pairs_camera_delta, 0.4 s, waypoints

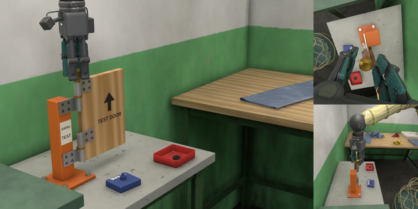R -203 -85 1218, 1 96 28, -41 -25 88, 44. Camera 555, -1 -96 -28

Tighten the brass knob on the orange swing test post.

position x=+2 y=-17 z=-5 rotation rx=+0.0 ry=+0.0 rz=+0.4 grip=+8
